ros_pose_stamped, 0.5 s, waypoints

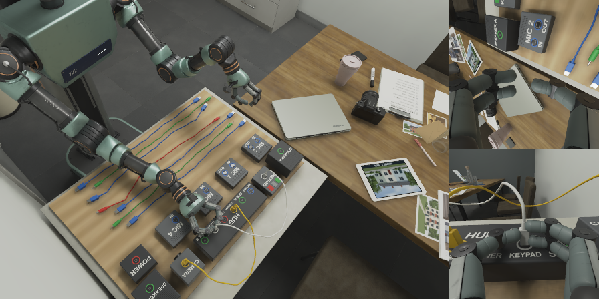R 830 -202 71, 98 -17 -7, -17 -99 3, 6, tips 0 -12 129, 12 9 130, -12 12 131. L 686 238 176, 63 0 -78, -78 1 -63, 18, tips 0 18 129, 12 -17 130, -12 -17 130. Base. Camera 942 -467 1006, -23 49 -84, 84 54 8
right_pose: {position: {x: 0.8299, y: -0.2020, z: 0.0707}, orientation: {x: 0.728, y: -0.054, z: 0.680, w: 0.068}}
right_gripper: {position: 0.0056}
right_thumb: {thumb_x: 0.0000, thumb_y: -0.0119, thumb_z: 0.1289}
right_index: {index_x: 0.0115, index_y: 0.0093, index_z: 0.1295}
right_middle: {middle_x: -0.0115, middle_y: 0.0123, middle_z: 0.1305}
left_pose: {position: {x: 0.6859, y: 0.2377, z: 0.1762}, orientation: {x: -0.664, y: 0.670, z: -0.235, w: 0.236}}
left_gripper: {position: 0.0183}
left_thumb: {thumb_x: 0.0000, thumb_y: 0.0180, thumb_z: 0.1293}
left_index: {index_x: 0.0115, index_y: -0.0174, index_z: 0.1303}
left_middle: {middle_x: -0.0115, middle_y: -0.0173, middle_z: 0.1304}
base: {forward: 0.0000, left: 0.0000, turn_left: 0.000}

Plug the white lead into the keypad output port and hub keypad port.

right_pose: {position: {x: 0.8298, y: -0.2027, z: 0.0702}, orientation: {x: 0.722, y: -0.054, z: 0.687, w: 0.068}}
right_gripper: {position: 0.0000}
right_thumb: {thumb_x: 0.0000, thumb_y: -0.0099, thumb_z: 0.1259}
right_index: {index_x: 0.0115, index_y: 0.0093, index_z: 0.1286}
right_middle: {middle_x: -0.0115, middle_y: 0.0093, middle_z: 0.1285}
left_pose: {position: {x: 0.6881, y: 0.2371, z: 0.1747}, orientation: {x: -0.664, y: 0.670, z: -0.233, w: 0.235}}
left_gripper: {position: 0.0189}
left_index: {index_x: 0.0115, index_y: -0.0181, index_z: 0.1305}
left_middle: {middle_x: -0.0115, middle_y: -0.0169, middle_z: 0.1304}
base: {forward: 0.0003, left: 0.0005, turn_left: 0.000}
